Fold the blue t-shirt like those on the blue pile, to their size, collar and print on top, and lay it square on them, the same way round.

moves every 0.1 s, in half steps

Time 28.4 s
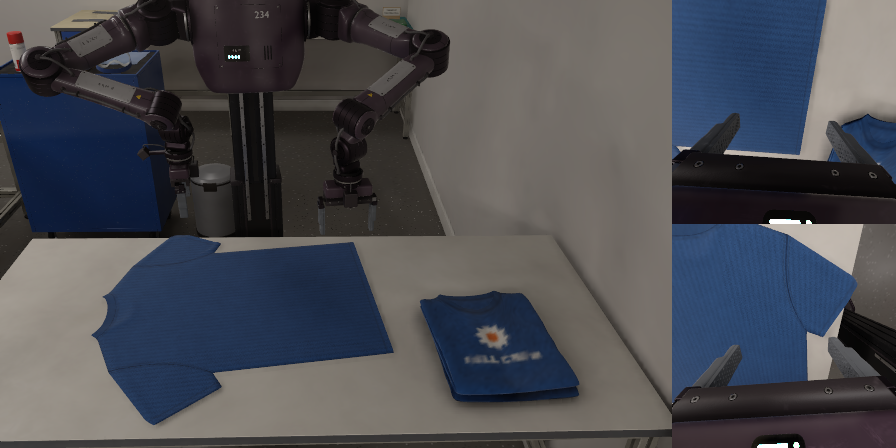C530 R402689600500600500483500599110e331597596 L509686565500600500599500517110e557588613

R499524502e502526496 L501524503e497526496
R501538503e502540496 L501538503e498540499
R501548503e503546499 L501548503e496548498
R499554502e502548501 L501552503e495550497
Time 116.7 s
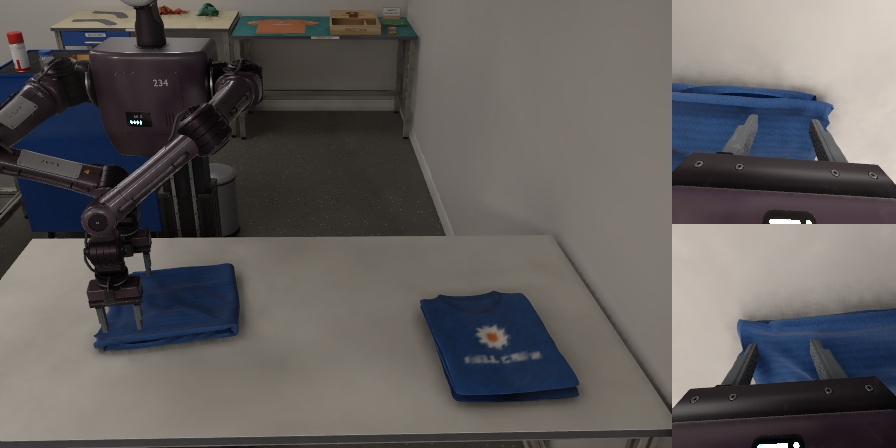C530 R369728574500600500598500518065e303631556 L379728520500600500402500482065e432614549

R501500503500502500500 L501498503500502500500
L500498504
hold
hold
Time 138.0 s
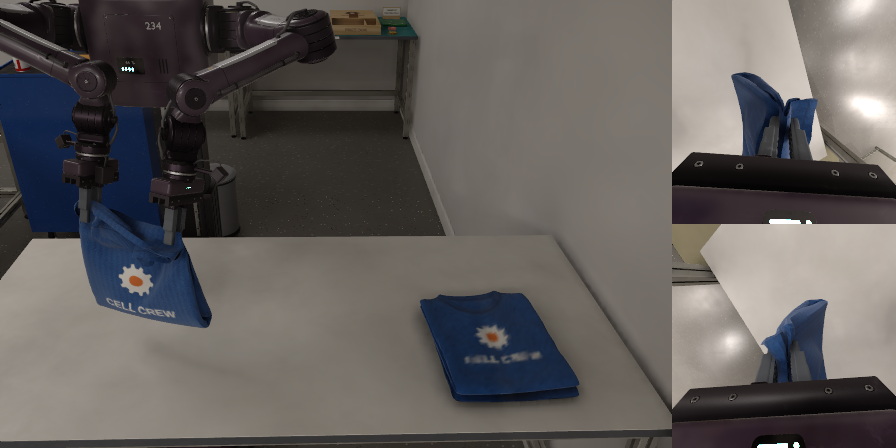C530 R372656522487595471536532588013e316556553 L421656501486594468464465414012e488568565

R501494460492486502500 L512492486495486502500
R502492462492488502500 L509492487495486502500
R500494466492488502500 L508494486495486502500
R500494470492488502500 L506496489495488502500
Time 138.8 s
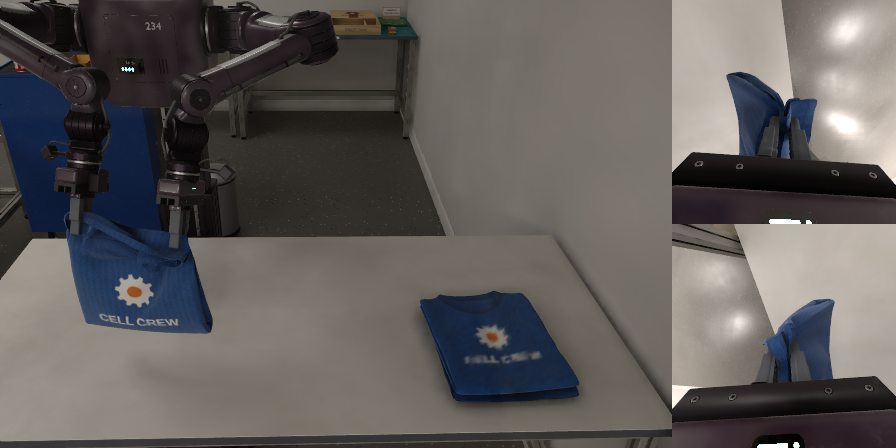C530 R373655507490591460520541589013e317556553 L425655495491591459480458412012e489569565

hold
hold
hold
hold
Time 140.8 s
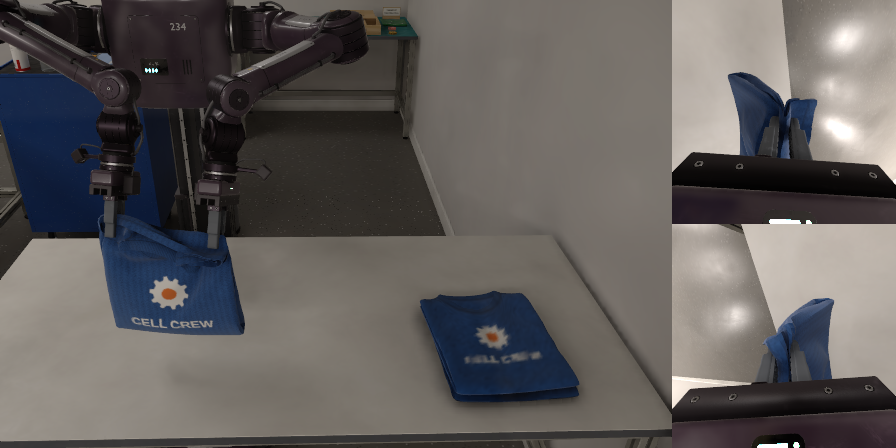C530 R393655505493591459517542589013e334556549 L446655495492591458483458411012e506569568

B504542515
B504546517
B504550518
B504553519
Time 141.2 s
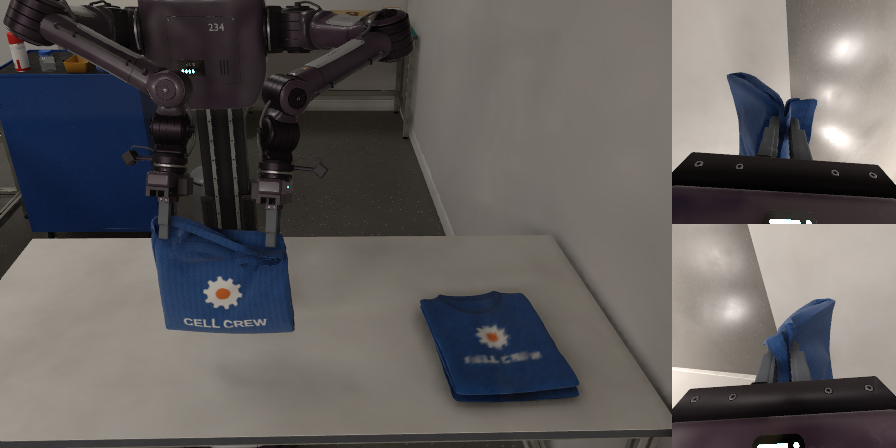C530 R422655504495591458512542590013e359556546 L475655497495591458488458410012e530569572

B505555520
B505557521
B505559521
B505561521
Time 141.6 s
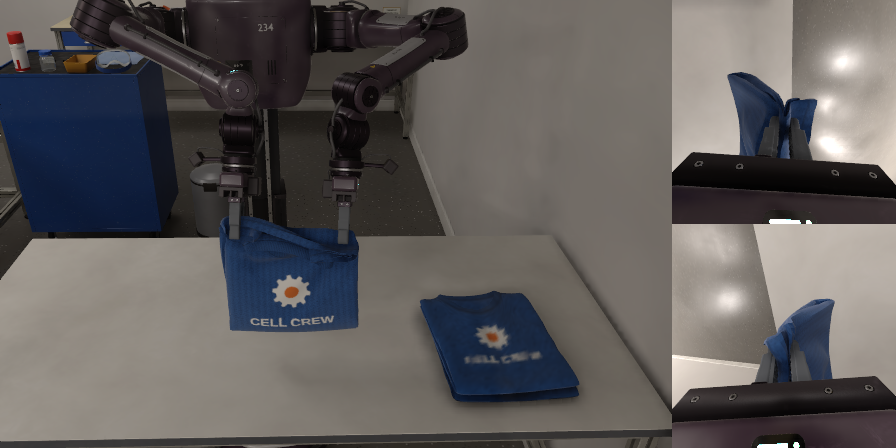C530 R457655505497591458506542591013e390556542 L510655501497591458494458410011e559569580

B505561522
B505560522
B505559522
B505558521
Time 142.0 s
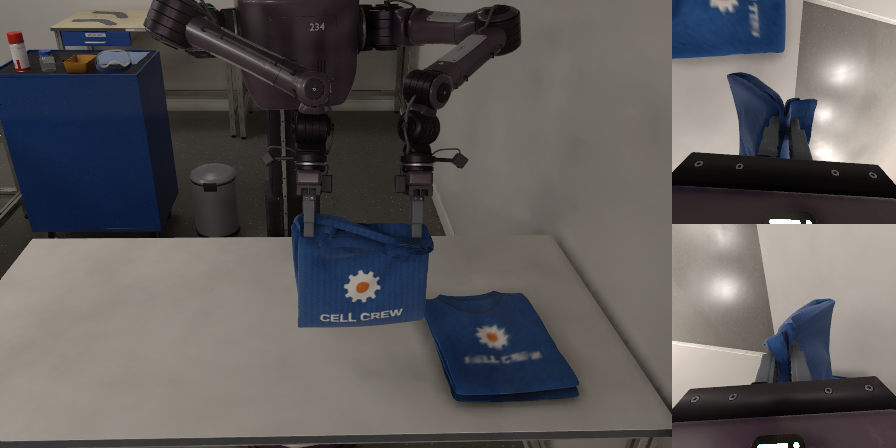C530 R493655508500591458500542591013e424556541 L547655508500591457500457409011e590569590

B504557520
B504554519
B504551518
B504547517
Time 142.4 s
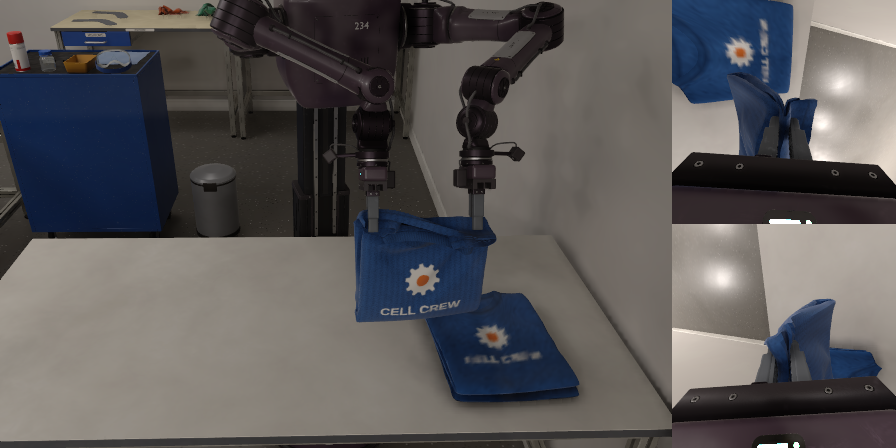C530 R525655513502591458494542591013e454556542 L578655517502590458505457410011e617569601

B504543516
B504539514
B503534512
B503529510
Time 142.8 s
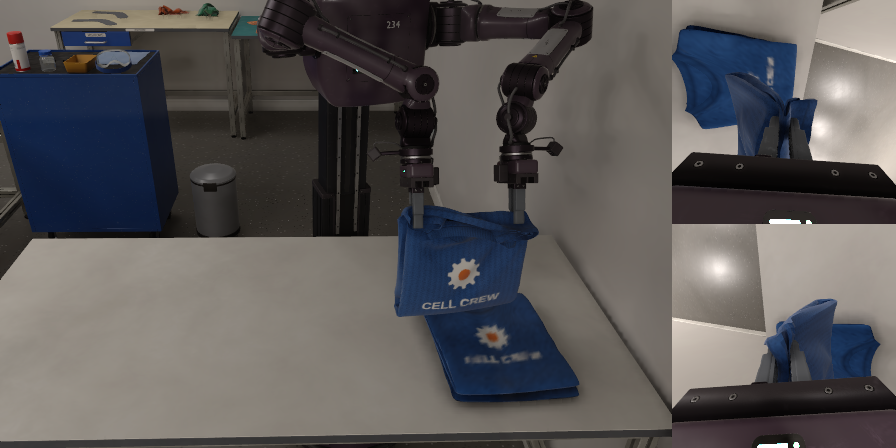C530 R546655518504591458491542590013e476556543 L600655523504591458509458410011e636569610

B502524509
B502518507
B501512504
B501506502
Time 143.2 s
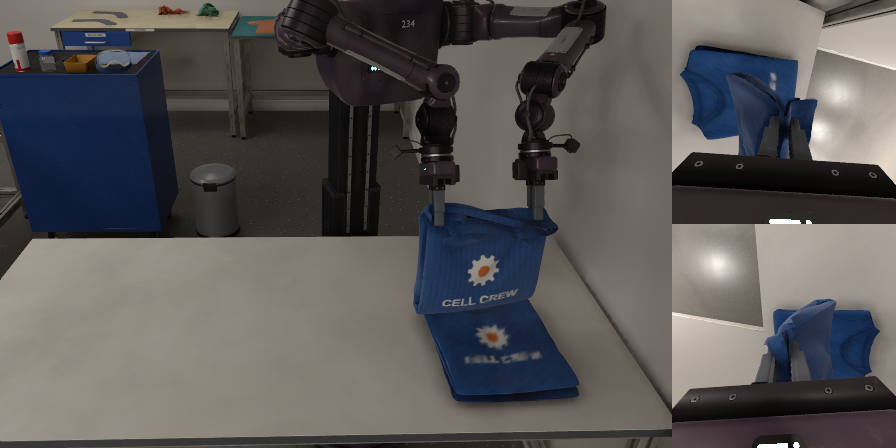C530 R556655520505591458489542590013e487556545 L609655527505590458511457410011e645569614

hold
hold
R497498501
hold
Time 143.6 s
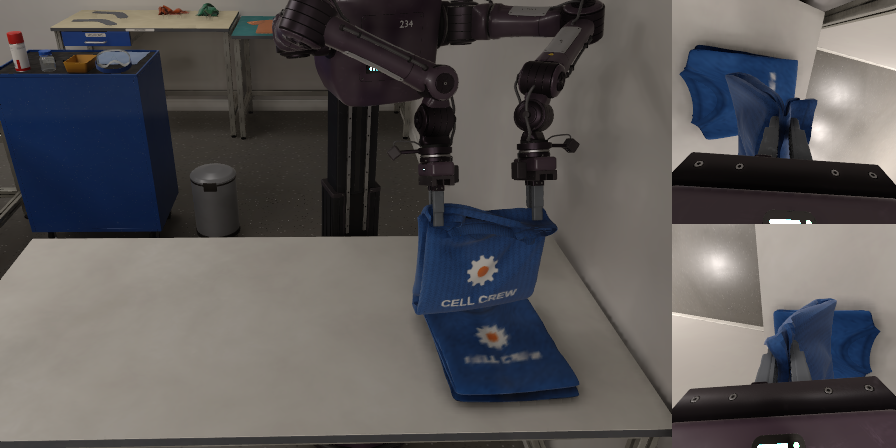C530 R555655519505591458489542590013e487556545 L609655526505591458511458410011e646569614

hold
hold
hold
hold
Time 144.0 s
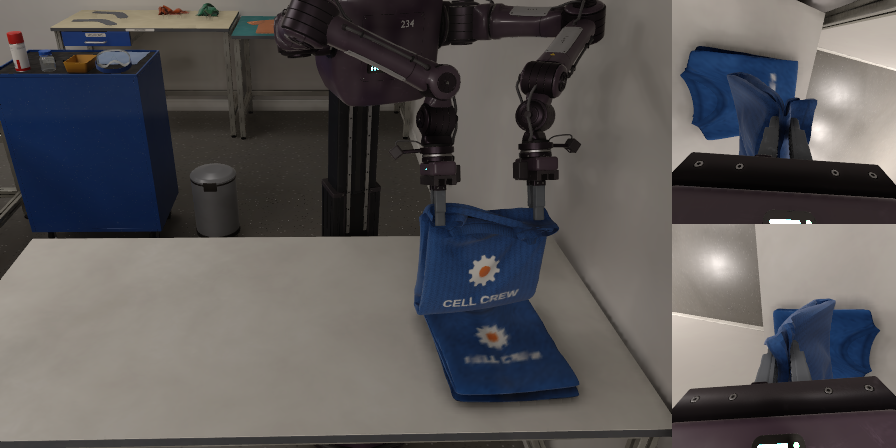C530 R556655520505591458489542590013e488556545 L609655527505591458511457410011e646569614

hold
hold
hold
hold
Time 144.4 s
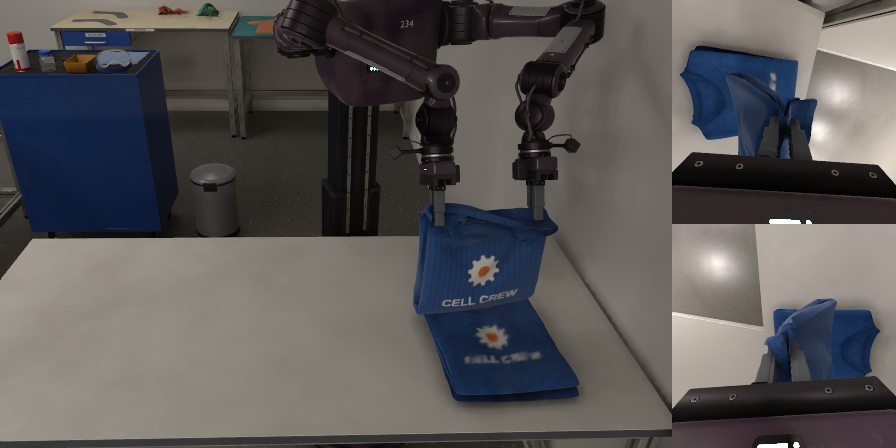C530 R556655520505591458489542590013e488556545 L609655526505591458511458410011e646569614

hold
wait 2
R498498499 L498498499
R500498496498498499500 L501498494
R502498488 L503498486
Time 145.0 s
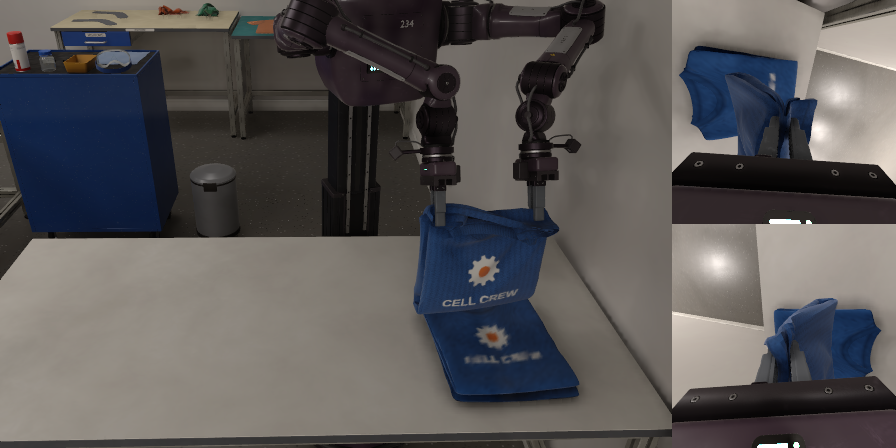C530 R556655519505591458489542590013e488556545 L609655526505591458511457410011e646569614

R504498480497500501500 L504498480498498499500
R508498473496500500500 L508498473496498500500
R509498466 L511500467496500500500
R512498461496500498500 L514500462496500500500
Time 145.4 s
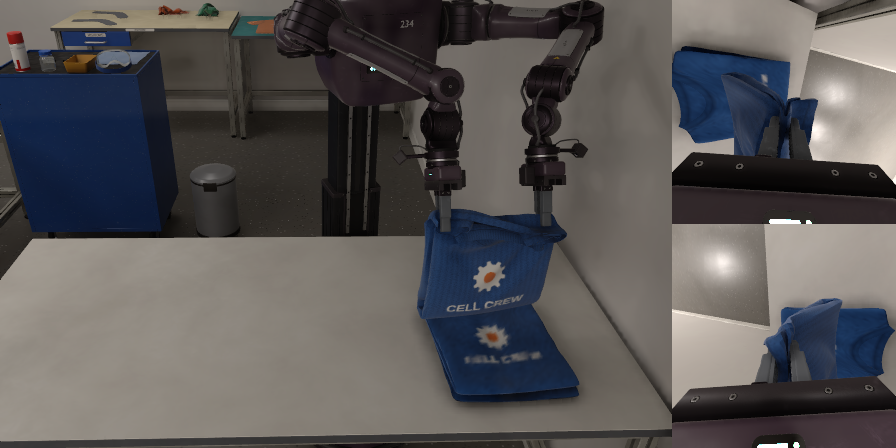C530 R558655512505590456489544589013e489557544 L612655519505590456511456411011e644570611

R515500456494500499500 L515498456494498499500
R516500450494498499500 L515496451
R517498448494498499500e528508504 L517496448494500499500
R516496445494500499500 L517498443494500499500
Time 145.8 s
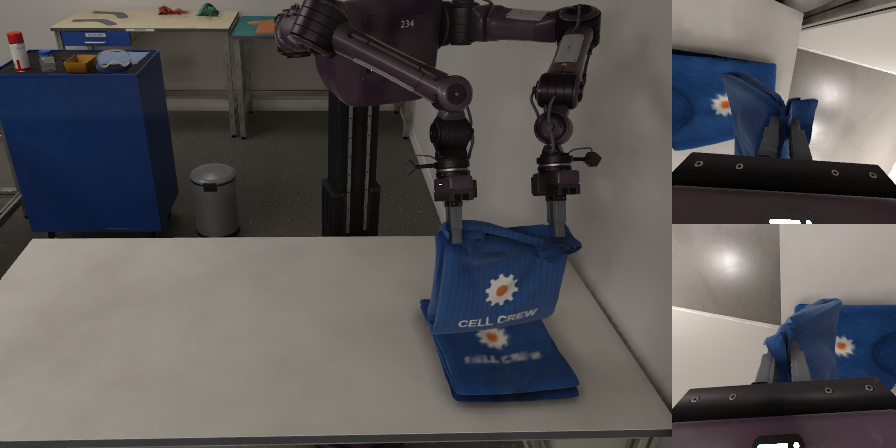C530 R562655501506588453489548587013e493559545 L616655508506588453511453413011e640571606

R520496442494500499500 L520498442494498499500
R518498442494500499500 L520496442492498498500e467506464
R518498442494498499500 L519498444492500498500
R519496444494498499500e526534503 L519496444494500499500
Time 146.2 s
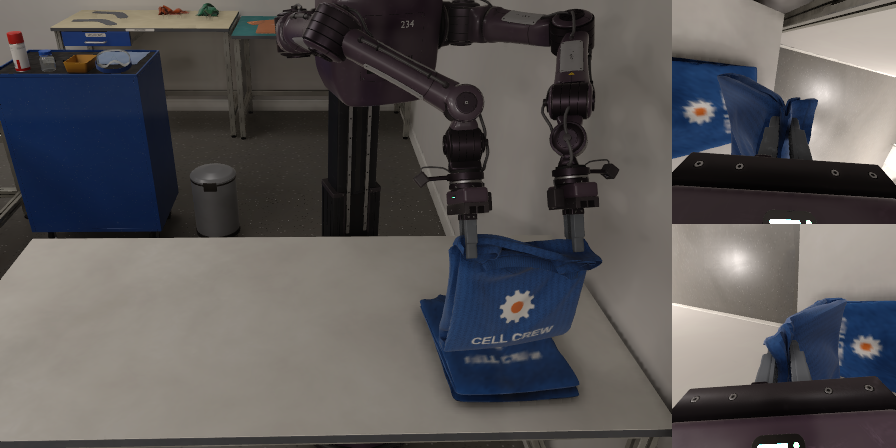C530 R567655487506586449489551585013e499562545 L620655494507586449510448415011e634573600

R517498448492500498500e529540502 L517496448494500499500
R515498451494500499500 L515496451494498499500
R513496455494500499500 L515496456494498499500
R513496459494500499500 L515498460494500499500
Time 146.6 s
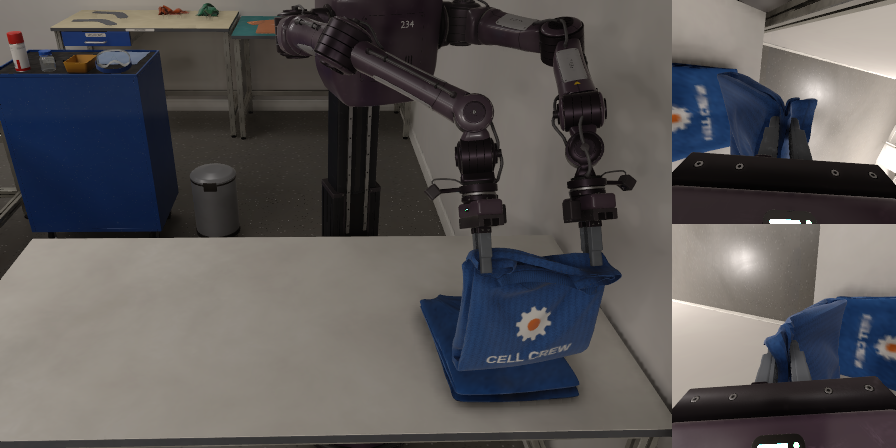C530 R571655475507584446490555583013e505569546 L624655482507584446511445417011e627576593

R512498465496498500500e530538512 L512498465
R508498473496498500500 L507498474496498500500
R502498479 L504496480
R502496488 L504496488
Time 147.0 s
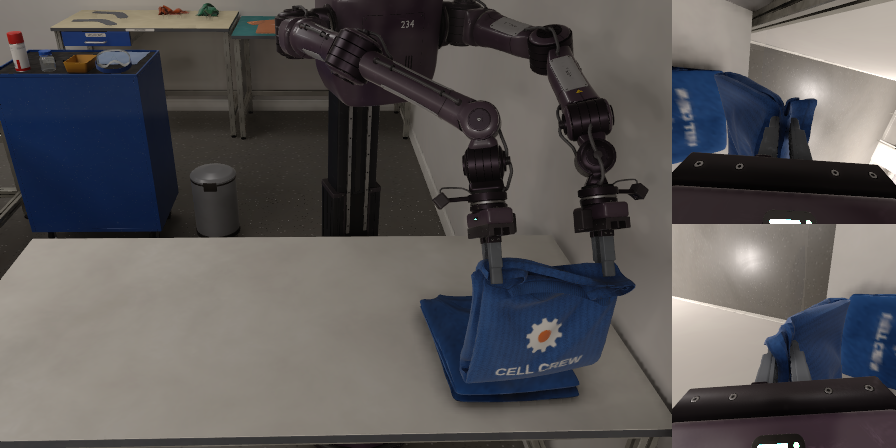C530 R574655468507583444489557582013e510574548 L627655475507582444511443418011e619579588

R498496495498500499500 L502496496498500499500
hold
hold
hold
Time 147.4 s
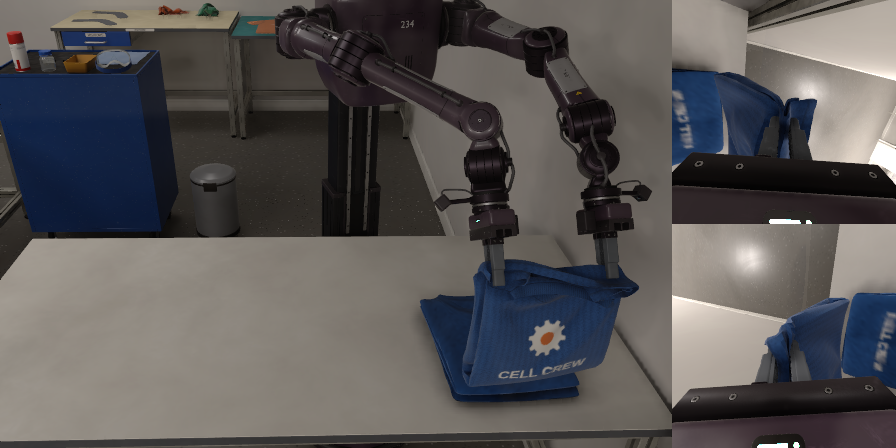C530 R574655467508582444489557582013e511575549 L628655473507582443510443419011e618580587

hold
hold
R494498506 L497498510
hold
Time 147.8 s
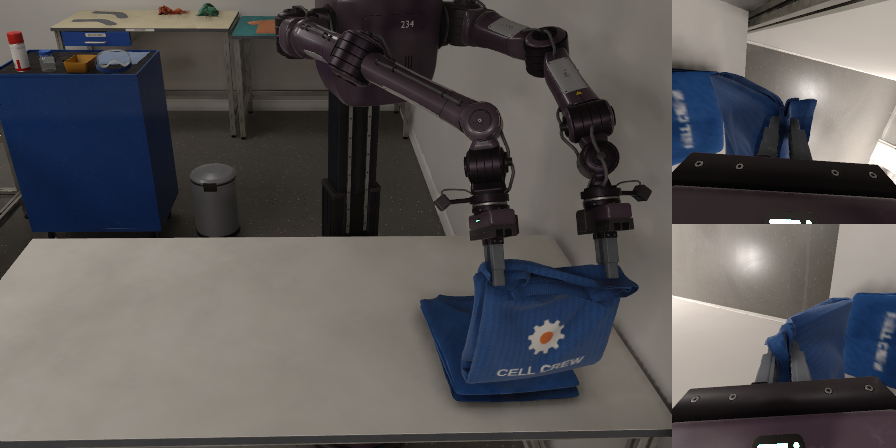C530 R574655467508582444489557582013e510574548 L627655474507582443510443419011e618580588

hold
hold
hold
R495500504 L496500507
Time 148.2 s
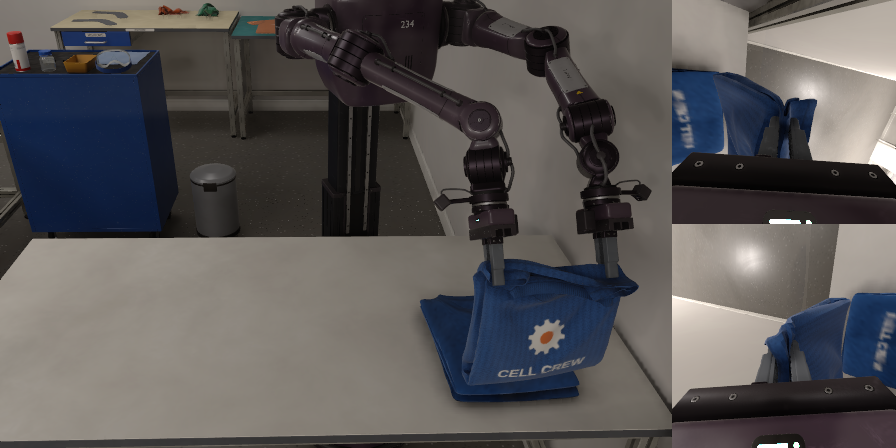C530 R574655467508582444490557582013e510574548 L628655474507582443510443419011e618579588

R495510504e512524507 L496510507e484518491
R495524504497500501500e512538507 L499524506e482534490
R495540504e514548508 L497538505e482546490
R496544503e512552507 L497542505e484548491
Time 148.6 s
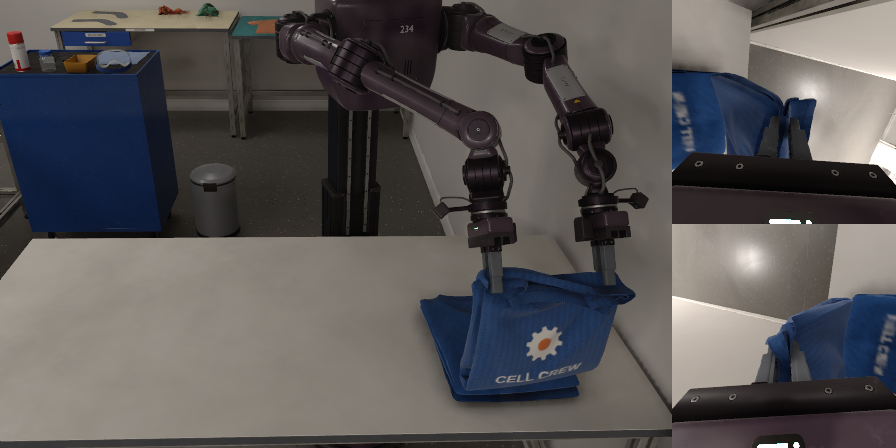C530 R574661467507582443489558581013e511580549 L628661474507582443510443419011e618585588

R496536503e511550506 L497536505e486544492
R494532503e511546506 L497532505e486544492
R494528506e509546505 L496528507e488546493
R494516506e509536505 L496516507e488536493
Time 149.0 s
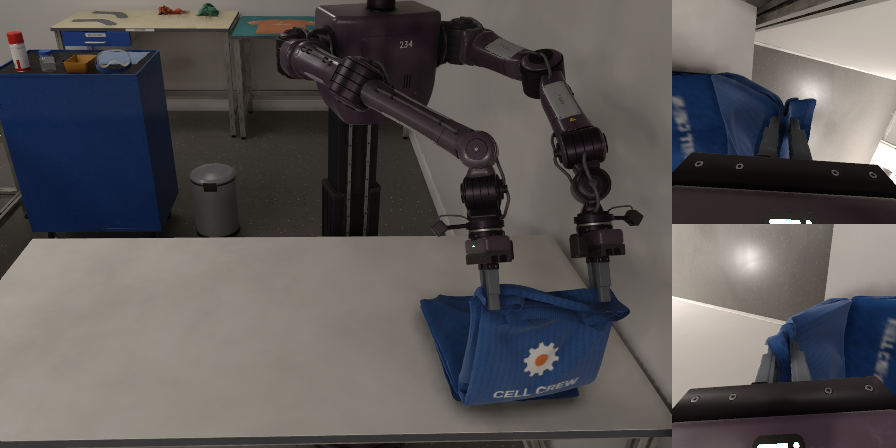C530 R574669467507582443489558581013e511588548 L627670474507582443510443419011e618593588

R495504504 L499502506
hold
R495496504500500500500
hold
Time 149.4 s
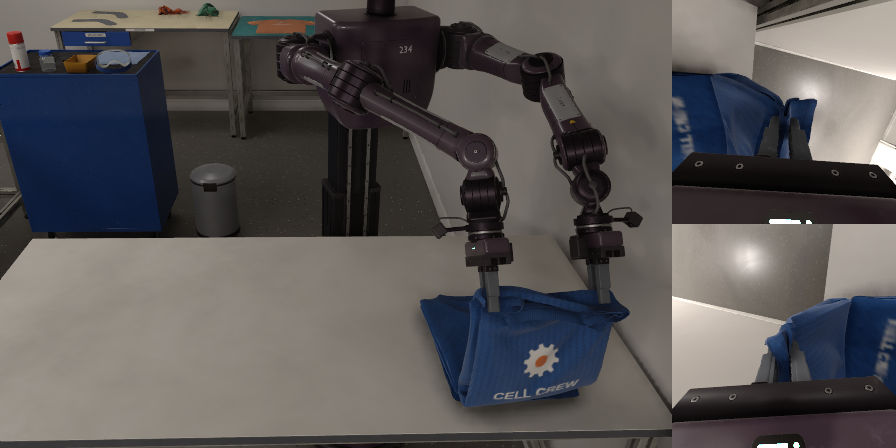C530 R574670467507582443490558581013e510589548 L627670474507582443510443419011e619594588

hold
hold
hold
hold
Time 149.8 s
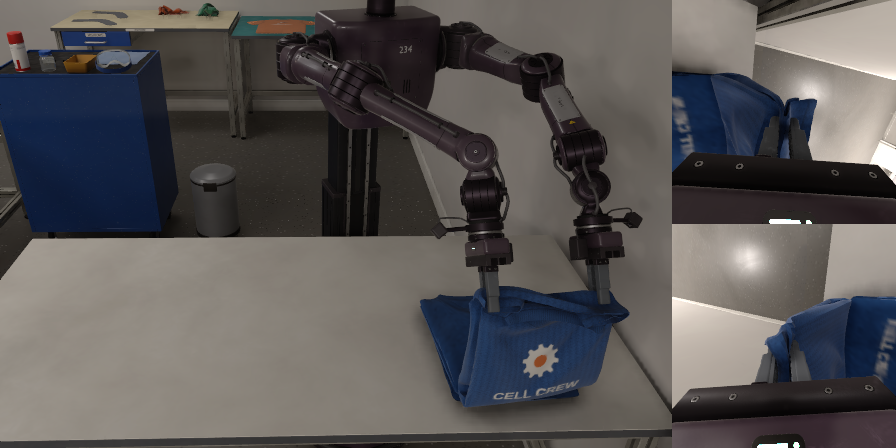C530 R574670467507582443490557581013e511589549 L627670474507582443510443419011e618594588

R495498504
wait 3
R495498509 L497498510
R496498516498500499500 L497500514
R495498518 L497500519497500501500
